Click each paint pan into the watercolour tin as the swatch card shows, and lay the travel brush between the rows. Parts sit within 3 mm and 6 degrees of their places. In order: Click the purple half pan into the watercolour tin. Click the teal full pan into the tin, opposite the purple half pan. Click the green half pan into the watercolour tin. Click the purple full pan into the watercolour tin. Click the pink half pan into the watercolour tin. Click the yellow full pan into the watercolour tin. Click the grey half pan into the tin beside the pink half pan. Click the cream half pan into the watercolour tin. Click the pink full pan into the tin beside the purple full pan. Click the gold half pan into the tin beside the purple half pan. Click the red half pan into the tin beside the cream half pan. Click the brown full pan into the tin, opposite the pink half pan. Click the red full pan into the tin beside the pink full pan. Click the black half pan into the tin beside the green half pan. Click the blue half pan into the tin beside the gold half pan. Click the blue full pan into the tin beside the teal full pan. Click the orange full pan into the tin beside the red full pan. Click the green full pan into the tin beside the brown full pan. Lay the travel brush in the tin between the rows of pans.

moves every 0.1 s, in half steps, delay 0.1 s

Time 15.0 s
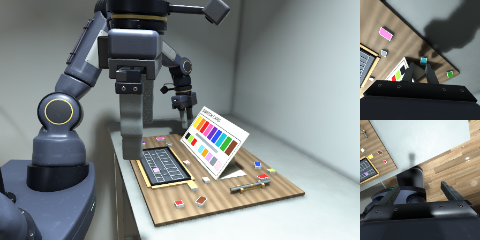C518 R487534329500600500500500400110e415478298 L512590496517598488555501583030e450488465

L510516504
L503508499
L498504499
hold
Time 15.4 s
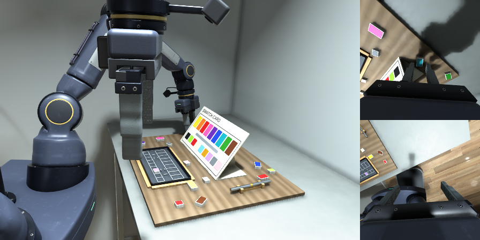C518 R487534329500600500500500400110e415478298 L513593497517598488555500583030e452490466

hold
hold
L499508497
L499518497
L500522496
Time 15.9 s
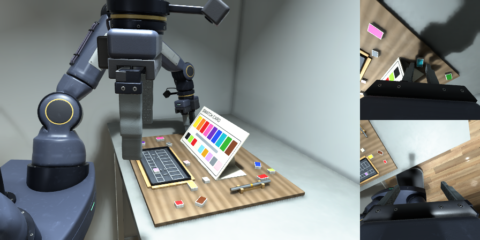C518 R487534329500600500500500400110e415478298 L513594496517598488555500583030e453490466

L502520497
L501510498501500498500
hold
hold
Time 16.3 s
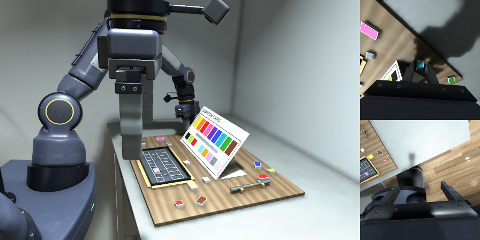C518 R487534329500600500500500400110e415478298 L514598496517598489555500583030e454491466

L498498499500500500470
hold
L498500499
hold
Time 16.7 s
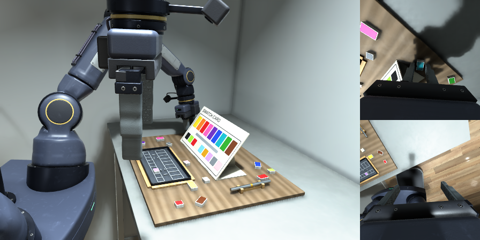C518 R487534329500600500500500400110e415478298 L514598496517598489555500583018e454491466

hold
hold
L498490499
L496480500
L491468499
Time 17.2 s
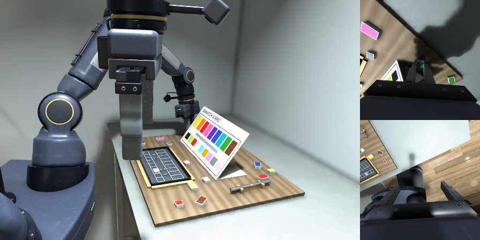C518 R487534329500600500500500400110e415478298 L514596496517598489555500583018e453491466

L483464497500504500500
L466456486500518500500
L450454474500534500500
L446460455500556500500
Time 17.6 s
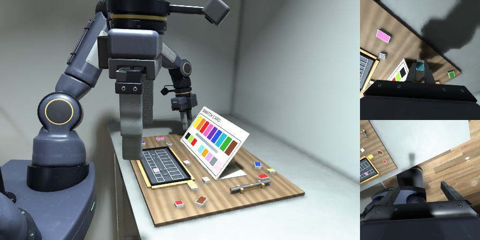C518 R487534329500600500500500400110e415478298 L508588494516598487565500576018e445486464

L447474437500574500500
L458486420499584502500
L469494413499588502500
L481500408500588500500
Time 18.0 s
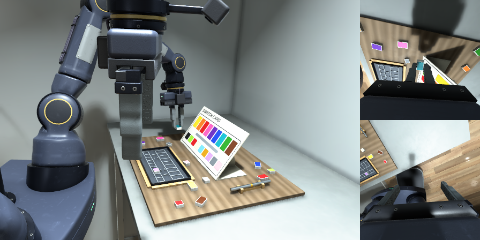C518 R487534329500600500500500400110e416478298 L499584478506598480596500528018e437482462

L489502408500588500500
L491502408500588500500
L494504407499588502500
L496504408499586502500
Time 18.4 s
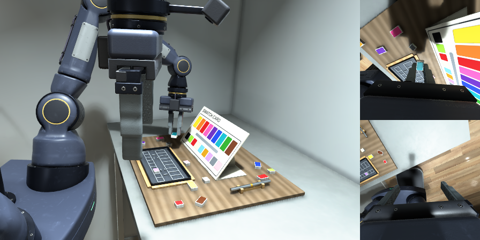C518 R487534329500600500500500400110e416478298 L497585459493598481593500464018e439482460

L499506410500584500500
L499506407498584499500e530508493
L498508409498582499500
L498512416500566500500
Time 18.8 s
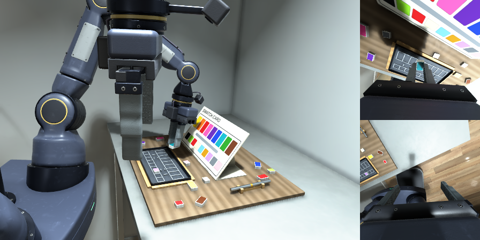C518 R487534329500600500500500400110e415478298 L497587440483598488556500417018e445483458

L496516422500548500500
L496518439500526500500
L494518456498512499500
L497516475
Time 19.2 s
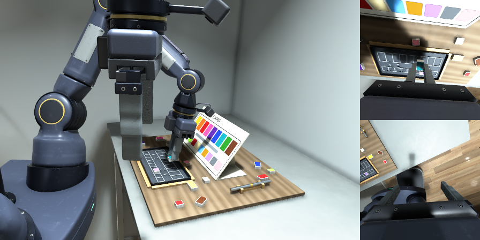C518 R487534329500600500500500400110e415478298 L496591427480598493534500406018e451484454

L497514489
L498510496
hold
hold
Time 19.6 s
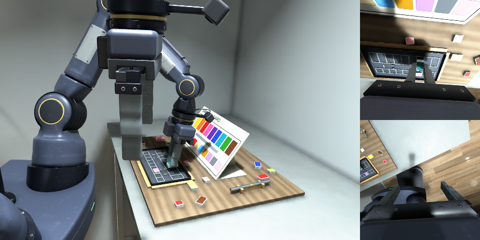C518 R487534329500600500500500400110e415478298 L496593425481598493534500406018e453485454

hold
L500506500
L500512500
L497514501
L497512501
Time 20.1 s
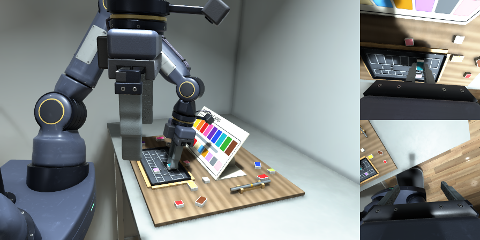C518 R487534329500600500500500400110e415478298 L496595425481598492534500406018e454486454

L497512501
L497512501
L497514501502500501500
L497520501
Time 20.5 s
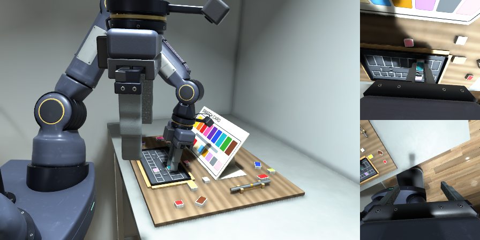C518 R487534329500600500500500400110e415478298 L496597425480598493534500406018e456486454

L497522501
hold
hold
hold
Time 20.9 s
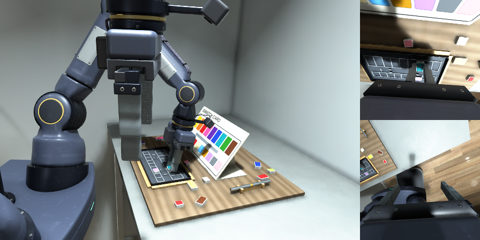C518 R487534329500600500500500400110e416478298 L496597425480598493534500406018e456487453

L496518500
L496522500
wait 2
L496512500
L497502501499500502510
L498500499499500502505
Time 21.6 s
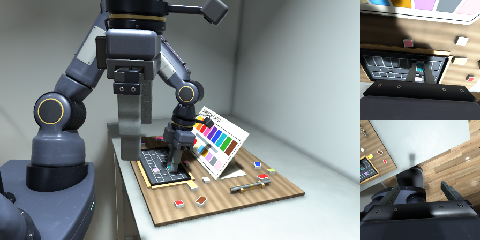C518 R487534329500600500500500400110e415479298 L496597425481598493534500406018e456487453

hold
hold
hold
hold
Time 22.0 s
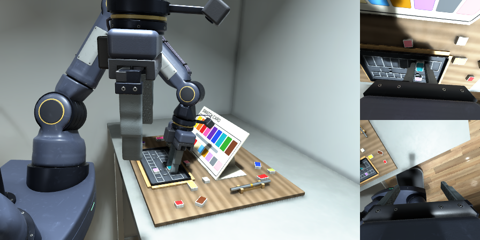C518 R487534329500600500500500400110e415479298 L496597425480598493534500406024e456487453

L498496499
L498486499
L498478499499500497500
L499482502503500488500
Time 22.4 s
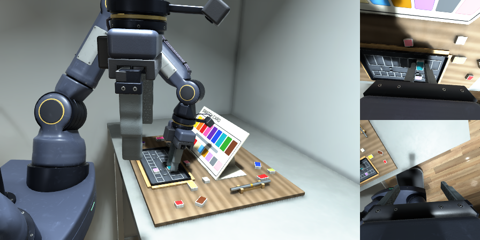C518 R487534329500600500500500400110e415479298 L496595425481598493534500406023e454486453

L499494502508500479500
L502500501510500473500
L502500501509500475500
L501498503506500483500
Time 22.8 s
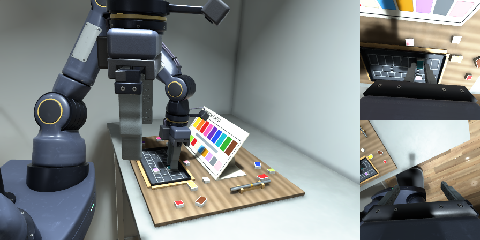C518 R487534329500600500500500400110e415478298 L497594425497600499534500406023e448482452

L499500502
hold
L498500499500500500487
hold
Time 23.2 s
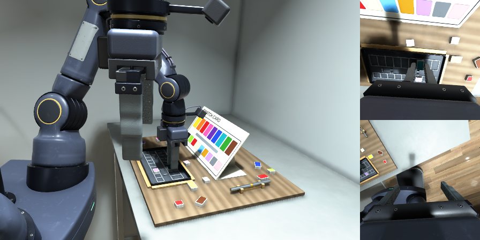C518 R487534329500600500500500400110e416478298 L497595425500600500534500406023e447482452

hold
hold
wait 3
L497502501
L497504501
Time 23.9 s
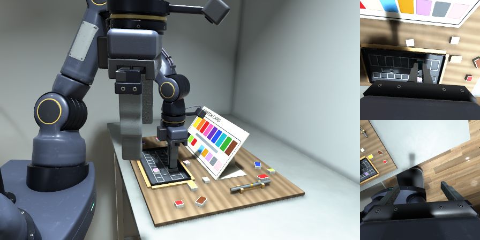C518 R487534329500600500500500400110e415478298 L497595425500600500534500406010e447482452

L499508502
L500512500
L498514499
L498518499
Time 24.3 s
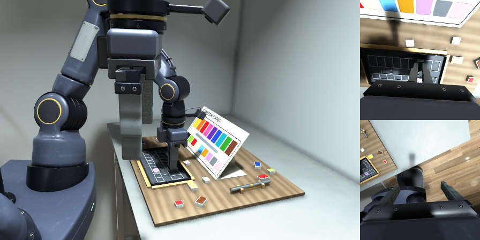C518 R487533329500600500500500400110e415478298 L497596425500600500534500406010e448482452

L497522501
L497526501
hold
hold
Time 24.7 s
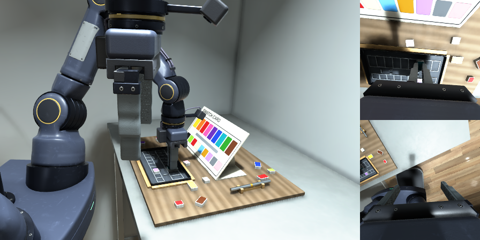C518 R487534329500600500500500400110e416478298 L497596425501600500534500406010e448482452

hold
L498512499
L497502501
L498492499
L498482499500498500520
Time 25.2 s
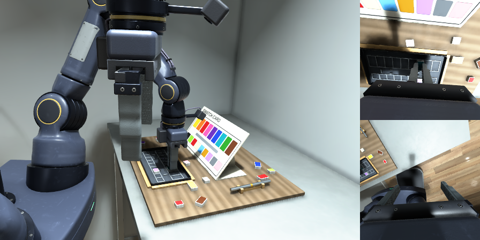C518 R487534329500600500500500400110e415479298 L497596425500600500534500406010e447482452

L505474496
L513472494
L532470487500494500500
L552466481499484502500
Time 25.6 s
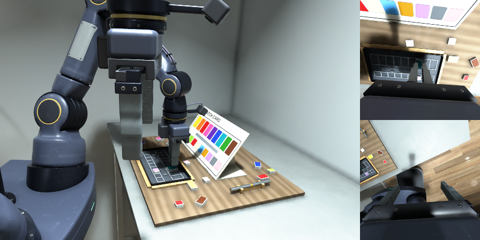C518 R487534329500600500500500400110e416479298 L499591424500600500535500406019e446482452

L573468473499470502500
L591470467498454503500
L598474464498444503500
L599476465498440503500
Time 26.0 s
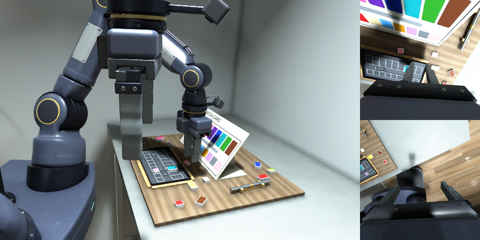C518 R487534329500600500500500400110e415478298 L516584418498600499558500418030e458485445

L599480465497440501500
L600484468497440501500
L601486478497438501500
L604488492496438500500
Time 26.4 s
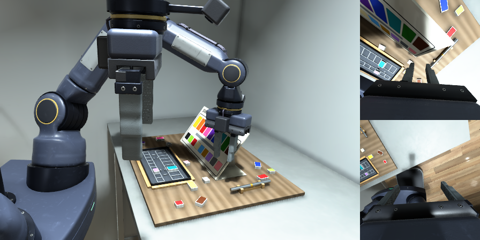C518 R487534329500600500500500400110e415479298 L537581411497600496587501451030e472494436

L606490511496440500500
L602498528496440500500
L594512546494440499500
L582528558495442497500
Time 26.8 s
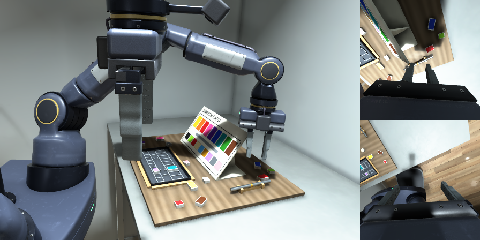C518 R487534329500600500500500400110e415479298 L559580414499600492600501494030e485508432

L561540561497456498500
L541544556498472499500
L526538545499486497500
L515530528
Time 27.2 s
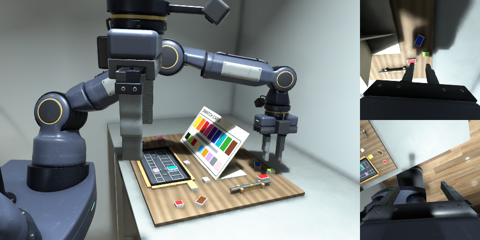C518 R487534329500600500500500400110e415479298 L571588426501599490597501523030e492520435

L505520515
L502514508500500500500
L501508503
L499506502
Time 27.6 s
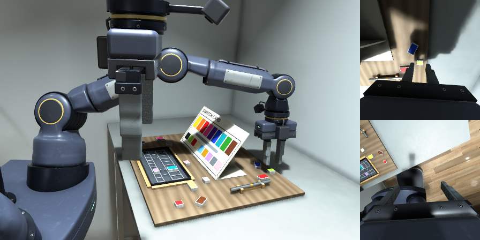C518 R487534329500600500500500400110e415479298 L573593429502599490597500523030e494523436

L497502501
hold
hold
L497508498
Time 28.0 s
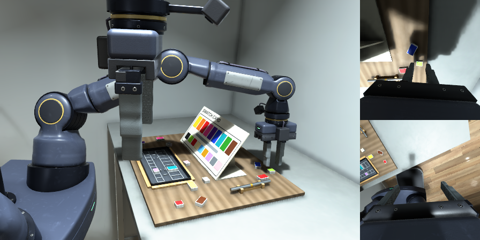C518 R487534329500600500500500400110e415479298 L573593429502599490597500523030e494523436

L495518497
L497522498
L498518499
L498512499
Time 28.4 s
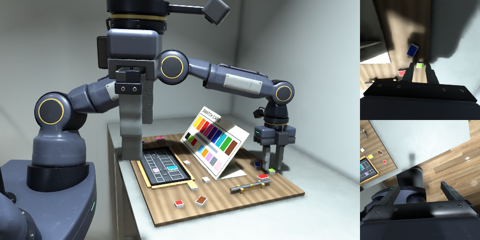C518 R487534329500600500500500400110e415479298 L573597428502599490597500523030e494524436

hold
hold
L497498501501500498470
hold
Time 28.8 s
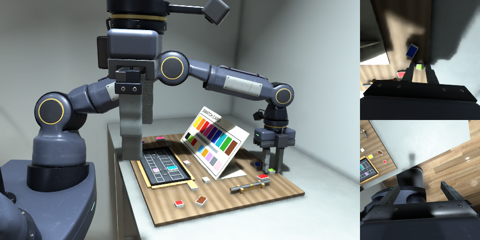C518 R487534329500600500500500400110e415479298 L572598428503599490597500523030e494524436

hold
hold
hold
hold
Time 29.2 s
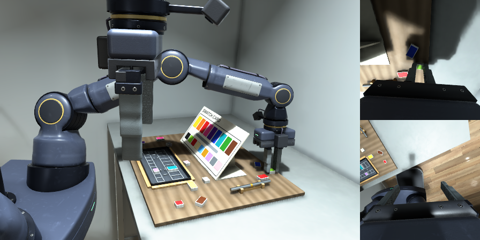C518 R487534329500600500500500400110e415479298 L572598428503599490597500523018e494523436

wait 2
L498488499
L497476501
L493464503
L486454508499502502500
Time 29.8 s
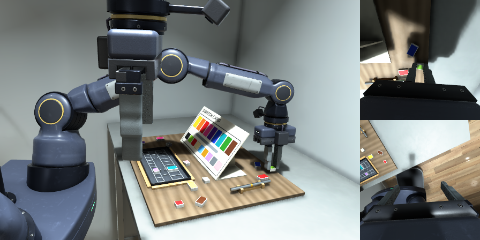C518 R487534329500600500500500400110e415479298 L572594429503599490597499523018e493522436

L475432513499508502500
L463416517500516500500
L454408521500526500500e461440525
L448408524500534500500e459444529
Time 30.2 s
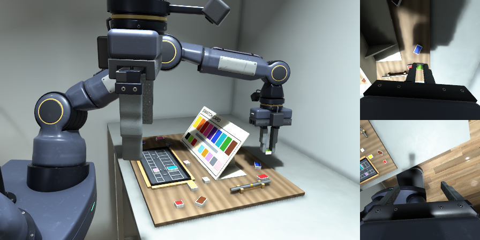C518 R487534329500600500500500400110e415478298 L565578432502599490599500512018e486510439

L445418525502538501500
L437424522502540501500
L426440520499540502500
L416454518499540502500
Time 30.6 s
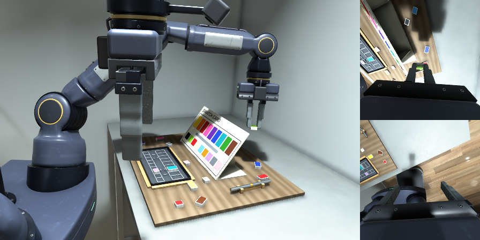C518 R487534329500600500500500400110e415479298 L553562437499599490599500483018e475498445

L411480515499538502500
L405498512500540500500
L405516512500540500500
L407526510502540501500
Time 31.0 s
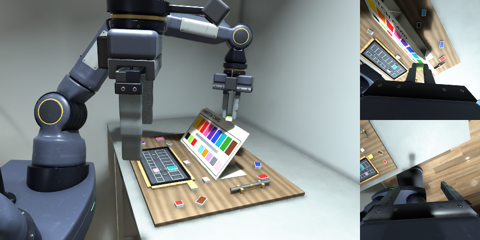C518 R487534329500600500500500400110e415479298 L534561440496599491590499456018e459488451

L407534510502540501500
L408536511500540500500
L409538514499540502500
L412540513499540502500
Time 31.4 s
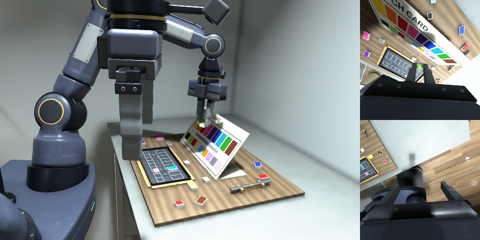C518 R487534329500600500500500400110e415479298 L515569442493599492573500432018e446483455

L413542512500540500500
L411542511500538500500
L408544511500540500500
L409546510500538500500
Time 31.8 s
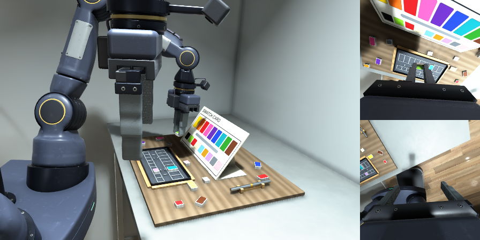C518 R487534329500600500500500400110e415479298 L496579445492599495550499414018e435480458

L409550510502530501500
L415548508502522501500
L432542507500512500500
L455534505500506500500
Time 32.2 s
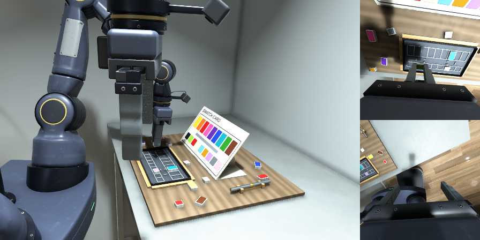C518 R487534329500600500500500400110e416479298 L479589447491600497535500406018e427479459

L475524503
L486516500
L494510501
L497506501
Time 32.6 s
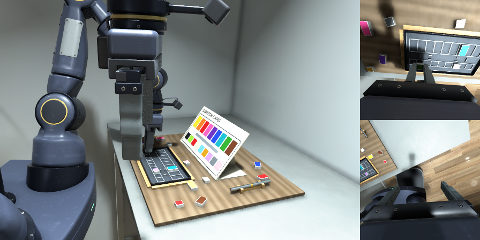C518 R487534329500600500500500400110e416479298 L476593447491600497534500406018e427479459

hold
hold
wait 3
L498504499499500502500
L498510499
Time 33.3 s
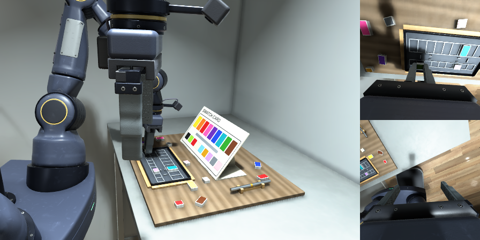C518 R487534329500600500500500400110e416479298 L476594447490599497534500406018e428479459

L498514499
L497512498
L498512499
L497512501
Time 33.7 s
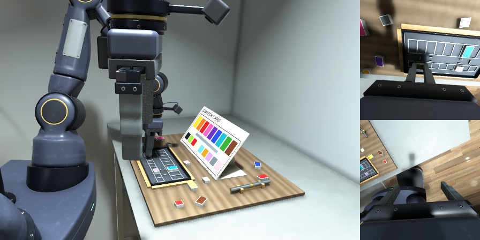C518 R487534329500600500500500400110e416479298 L476597447490599496534500406018e431480459

L497516501
L496520500
hold
hold
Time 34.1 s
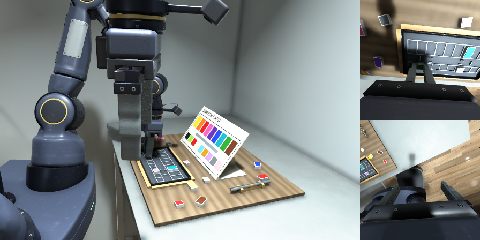C518 R487534329500600500500500400110e416478298 L476597447490599497534500406018e432480459

L497516501
hold
L497514501
L497508501
L498502499500500500510
L498500499500500500507
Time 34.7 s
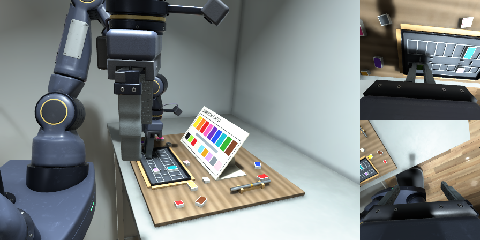C518 R487534329500600500500500400110e415479298 L476598447490599496534500406018e432480459

hold
hold
L497498501
L497488501
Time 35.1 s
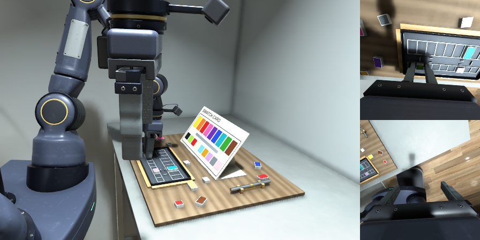C518 R487534329500600500500500400110e416479298 L476597447490599496534500406025e431480459

L497474501500498500516
L498462503500486500500
L495456511501472498500
L490466527502450497500
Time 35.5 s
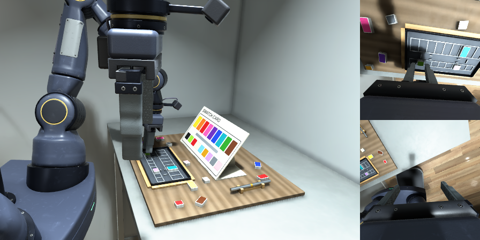C518 R487534329500600500500500400110e416479298 L475591448491599496543500410040e424479459

L485482540503430495500
L481494549503414495500
L479498553505412496500
L481500554507412497500
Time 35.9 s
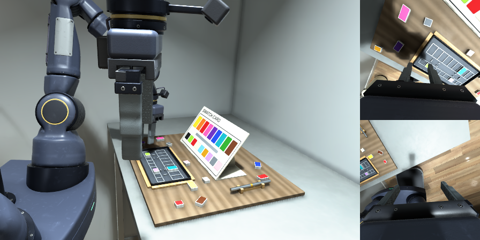C518 R487534329500600500500500400110e416479298 L472588458497600495585500448041e415478458

L482500552507412497500
L482500552507412500500
L481500549507420500500
L483508543504440500500
